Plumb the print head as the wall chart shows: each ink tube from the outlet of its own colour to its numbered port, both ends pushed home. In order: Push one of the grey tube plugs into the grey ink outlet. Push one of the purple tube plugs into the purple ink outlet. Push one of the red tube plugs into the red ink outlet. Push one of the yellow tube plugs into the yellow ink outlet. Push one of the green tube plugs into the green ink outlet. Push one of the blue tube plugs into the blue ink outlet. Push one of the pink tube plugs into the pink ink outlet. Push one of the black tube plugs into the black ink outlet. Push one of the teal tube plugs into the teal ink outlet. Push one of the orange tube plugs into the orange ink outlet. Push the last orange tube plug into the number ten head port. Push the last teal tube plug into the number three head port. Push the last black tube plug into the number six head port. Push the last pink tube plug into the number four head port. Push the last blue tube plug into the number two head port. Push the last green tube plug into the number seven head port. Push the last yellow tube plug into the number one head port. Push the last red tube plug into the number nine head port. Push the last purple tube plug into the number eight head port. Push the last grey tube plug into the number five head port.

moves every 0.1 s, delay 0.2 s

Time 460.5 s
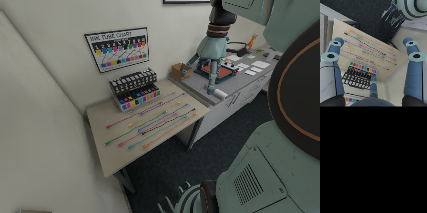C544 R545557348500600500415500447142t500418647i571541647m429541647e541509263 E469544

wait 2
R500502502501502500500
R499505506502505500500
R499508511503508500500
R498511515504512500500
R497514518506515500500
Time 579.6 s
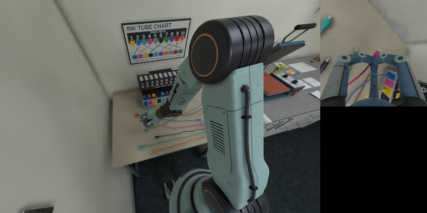C551 R478648343433571521493465593001t500490632i505503630m492506632e533523300 E486552

R507498522502519502500m510493492
R507501522502519502500t500509494i491495493m512492490
R506506520502518503500t500510493i490494492m513491489
R506509519502519503500t500511492i489493491m514490488
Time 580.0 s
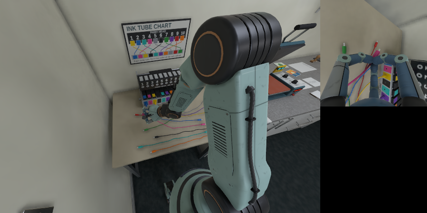C551 R481647351438568538517464592001t500491632i505503630m492506633e532523300 E486552

R506512518502519502500
R505514517503519502500
R505515516503519501500
R505516516503519501500
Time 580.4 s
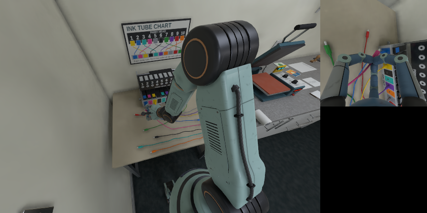C551 R484651360448565556543463582001t500491633i505503630m492506633e527528304 E486552

R504515516503519501500
R504515516503519501500
R502514516503517501500
R501514516503516501500
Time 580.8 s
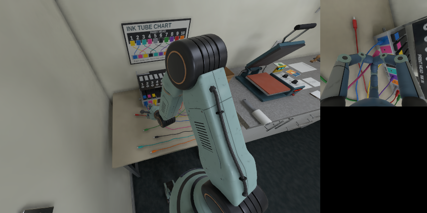C551 R487658368466562571565461565001t500491633i505503631m492506633e519535309 E486552

R501513517503514501500
R500512518502511500500
R498509517501506500500
R497506514501502500500
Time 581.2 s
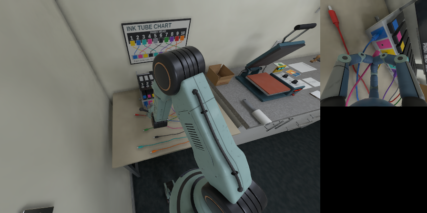C551 R488663376480559578577460549001t500491633i505503631m492506633e513543312 E486552

R499503508t500510494i491494493m512491490
R500501503t500508495i493495495m510493492
hold
Ri492495494m511492491
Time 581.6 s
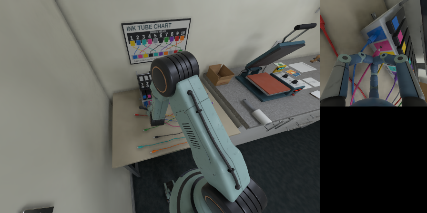C551 R487665380482558579578459548001t500491633i505503631m492506633e512545314 E486552

hold
hold
R498500502499502500500
R497500503499504500500
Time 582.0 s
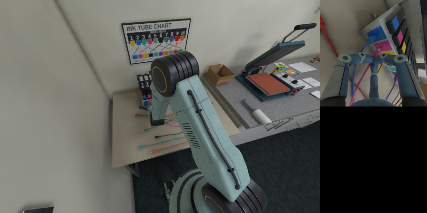C551 R487665380482558579578459548001t500491633i505503631m492506633e512545314 E486552

R498500503
R499500503
R499500504
R498500506
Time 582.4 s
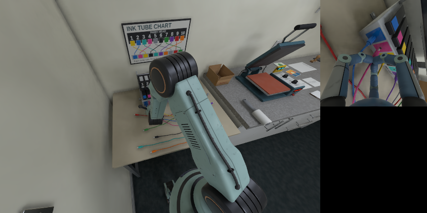C551 R487665381484559579579460545001t500491633i505503631m492506633e511545313 E486552

R498500507
R498500508
R498500510t500510493i491494493m512492490
R497500511t500511492i490494491m514491488
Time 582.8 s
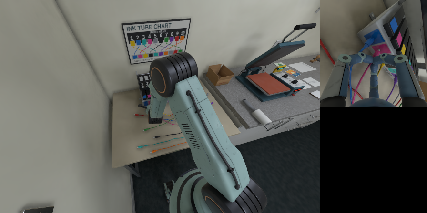C551 R486665383484559579579460546001t500491633i505503631m492506633e511546314 E486552

R497500512i489493490m515490487
R497500513t500512492
R497501511
R497500509501501500500i489493491
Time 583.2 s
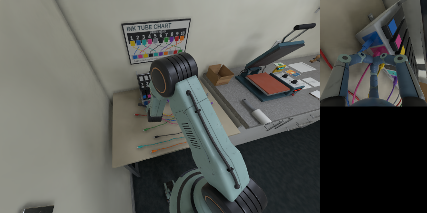C551 R485665385484560579579460546001t500490633i504503630m491506633e511546315 E486552

R498500506
R499500502
R500500500
R501501499
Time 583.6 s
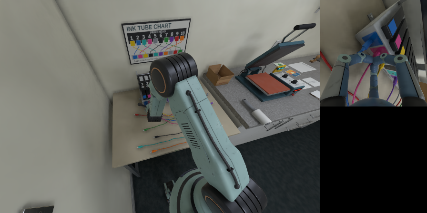C551 R485665385485559579579460545001t500491633i504503631m491506633e511546314 E486552

R501501499
R500500499
Rt500511492i489493491m514491488
Rt500512491i488493490m515490487
hold
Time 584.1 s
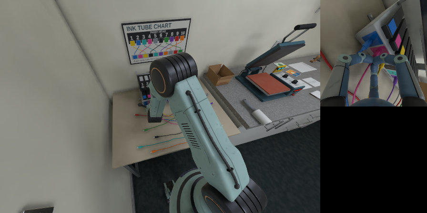C551 R486665384485559579580460545001t500491633i505503631m492506634e511546314 E486552

Rm515490486
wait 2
Rt500510492i489493491m514490488
Rt500504495i497497496m507494493
Rt500497498i505502500m498499497
Rt500494499i508504501m495501499
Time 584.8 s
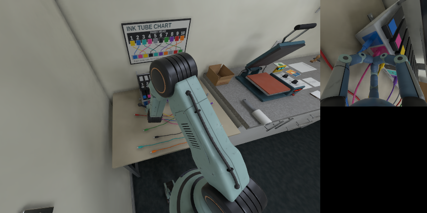C551 R486665384485559579580460545001t500491633i505503631m492506634e511546314 E486552

R500500499t500494500
Rt500494502m495502501
Rt500495501m496502500
Rt500496501m497501500
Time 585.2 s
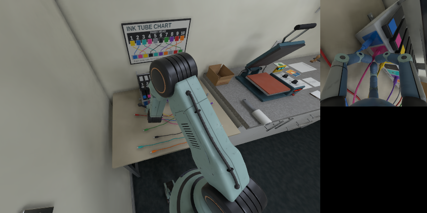C551 R486665384485559579580460545012t500486632i512507632m487507632e511546314 E486552

Rt500497501
hold
hold
R501493496t500496501i502501500m498502500
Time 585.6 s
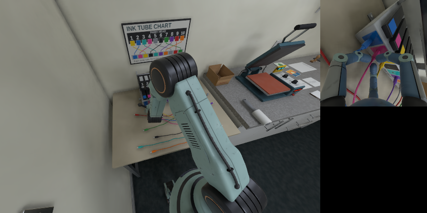C551 R486665384485559579580460545015t500485632i513507632m486508632e511546314 E486552

R502485491500499500500t500492501i505503500m494504500
R503480484499496500500t500491501
R505479480498492499500t500495500i505503500
R507484479498488499500t500500499m499501500
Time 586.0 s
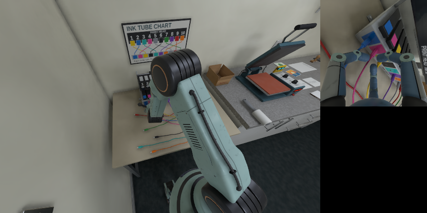C551 R487660380483559579578460547025t500478633i516509632m482510632e514540310 E486552

R508491480497484499500
R509496480497482499500t500502500
R509499480497481499500
R508500480497481499500
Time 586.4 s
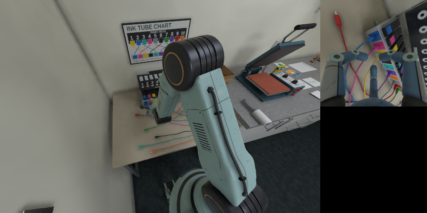C551 R490655369465563570563461567029t500478633i519511632m480511632e522533307 E486552

R509501480496481498500
R509501480497481498500
R509502479497481498500
R508502480497481498500
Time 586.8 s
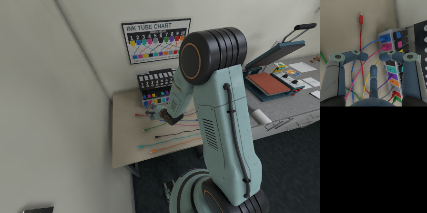C551 R493655360449567555540462583028t500478633i519511632m480511632e531530308 E486552

R508501480497481498500
R509502480498481498500
R509503480498481497500
R508503480498481497500
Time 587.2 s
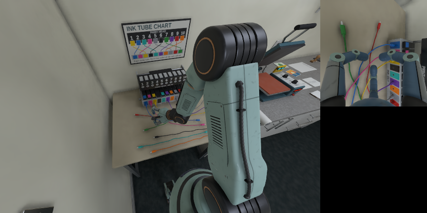C551 R496656350439570537514464592028t500478633i519511632m480511632e538528308 E486552

R508502480498481497500
R508502481498481497500
R508503480499481497500
R508504480499481497500
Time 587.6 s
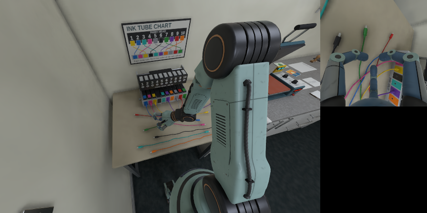C551 R499657340435574517486466593028t500478633i519511632m480511632e542527308 E486552

R508505480499481497500
R507507482499482497500
R505509483499484497500
R503511485500486497500
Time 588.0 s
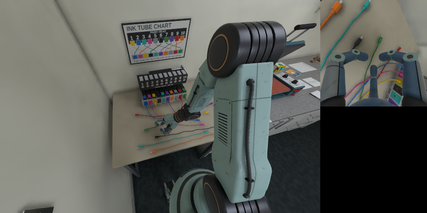C551 R503660331436577499459468585028t500478633i519511632m480511632e544528309 E486552

R501512488500489498500
R500513492500493498500
R499513495500496499500
R499508497500498500500
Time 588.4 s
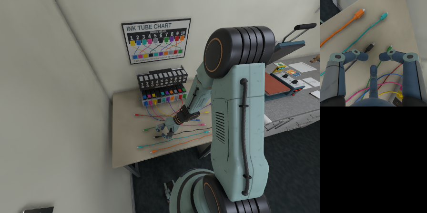C551 R503664327439579490447469579028t500478633i519511632m480511632e543531313 E486552

R499503499
hold
hold
hold
R495504498t500501499i498499499m501499499
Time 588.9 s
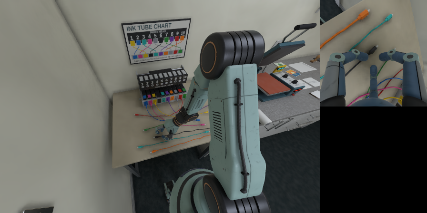C551 R503666326439579489446469578028t500478633i519511632m480511632e543533315 E486552

R490509496t500504498i495497498m505497498
R489512496t500501499i498499499m502499499
R492512497t500504498i495497497m505497497
R496511498t500499501i502501501m499501501
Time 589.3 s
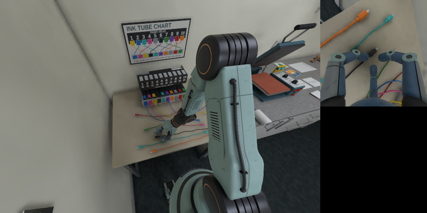C551 R500670325439579489446469578022t500480631i516509631m483510631e540536317 E486552

R499510499i502501502m499501502
R500508500
R500506500
hold
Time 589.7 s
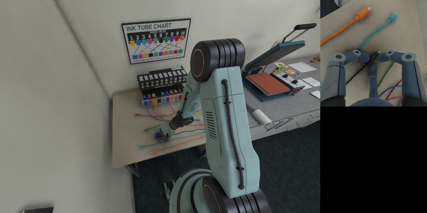C551 R499674324439579489446469578023t500481631i517510632m484511632e538539320 E486552

R500504501500499500500t500498502m498499501
Rt500497502
Rt500497502m497499501
Rt500503502i496498500m502497501
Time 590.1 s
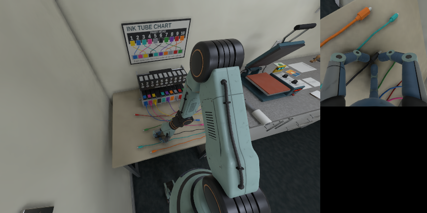C551 R499674324440579488445470578023t500481632i517510633m484511632e538539320 E486552

Rt500504501
Rt500504501i495497500m503497501
R499504500t500504500i495497500m503496500
Rt500504500i496497500m503496500
Rt500504500i495497500m503496500
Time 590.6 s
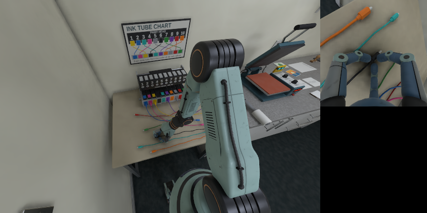C551 R499674324440579488445470578015t500485632i513508633m487510632e538539320 E486552

Rt500504501i495497500m503496501
Rt500501499i497498498m501498499
Rt500502498i495497496m503496497
Ri494497495m504496496
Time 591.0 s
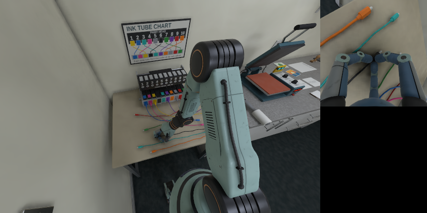C551 R499674324440579488445469578009t500488633i511506634m490508633e538539320 E486552

Ri495498497m503497497
Rt500503498i497499499
hold
Ri499499500
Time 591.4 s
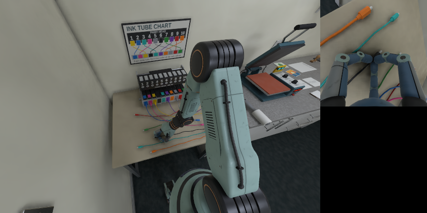C551 R499674324440579489445469578006t500488632i508505631m490507632e538540320 E486552

R499500500
R499497500
R499492500t500503498m503497497
R500489499t500504498i498499500m504496497
R500486500i498499500
R500483501t500505497i497498499m505495496
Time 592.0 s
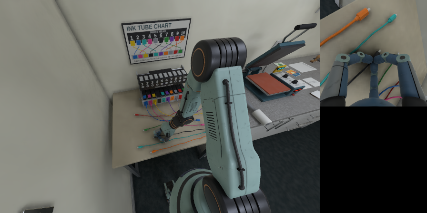C551 R499671324440579488445469578005t500489632i508504631m491507631e539537317 E486552

R500483500t500506496i496497498m506494495
R500485500i495497497m507494495
R500491500t500507495m507493494
Rt500508495i495497497m508493494
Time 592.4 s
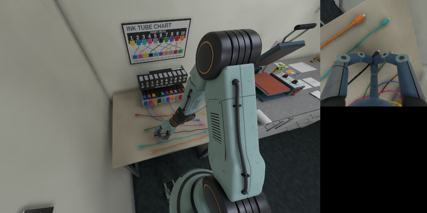C551 R499664324440579488445469578004t500489632i507504631m491507632e540531312 E486552

Ri492496494m508492493
Rt500507496m509494493
R500499500
R500491502500502500500
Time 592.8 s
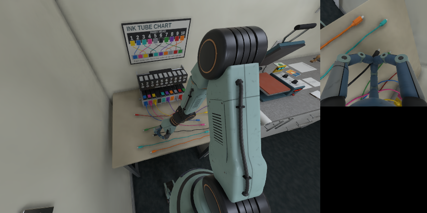C551 R499663324439579488445469578001t500490632i505503630m492506632e540530311 E486552

R501484505500504501500
R501484510500508502500
R502487515500512502500
R502491519500514502500
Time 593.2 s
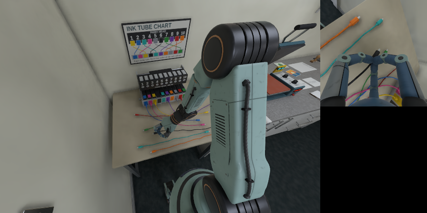C551 R499658327438578492451469581001t500490632i505503630m492506632e542527307 E486552

R502496520500516503500
R502499521500517504500
R503500522501518504500t500508495i492496494m510493492
R503501522501518503500t500507496i493496495m509493493
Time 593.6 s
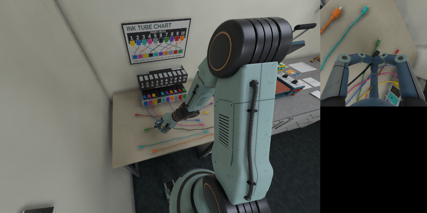C551 R500655337434575510476467591001t500490632i505503630m492507632e543526307 E486552

R503502521501518503500t500508495i492495494m511492492
R503503520502518503500t500509494i490494493m512491490
R503503520502518503500t500510492i489493491m513490488
R502503521502518503500t500511492m514490488
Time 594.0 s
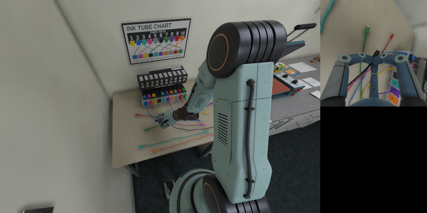C551 R501656347436571529503465594001t500491632i505503630m492506633e543528309 E486552

R502504521502518503500t500510493i490494492m512491489
R502504520502518503500t500511492i489494491m514490488
R502504520503518502500
R503504520503517502500
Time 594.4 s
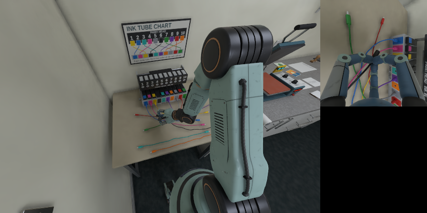C551 R503658357443568547530464588001t500491632i505503630m492506633e541531311 E486552

R502504520503517502500
R502505521503518502500
R501505520503518502500
R501505519503518502500
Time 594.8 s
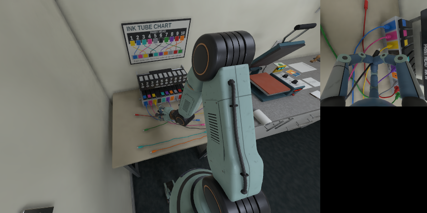C551 R504660367456564563553462576001t500491632i505503631m492506633e536534314 E486552

R501505519504518501500
R501505519504517501500
R499505518503515501500
R498505518502512500500
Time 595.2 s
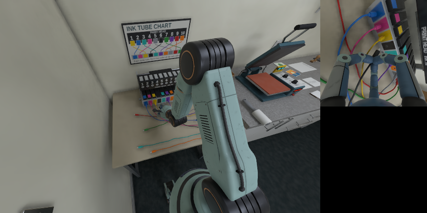C551 R506662375472560575571460558001t500491632i505503631m492506633e529539316 E486552

R498505518502510500500
R497505516
R497504513501502500500t500510494i490494493m512491490
R498502508t500508495i492496495m510493492
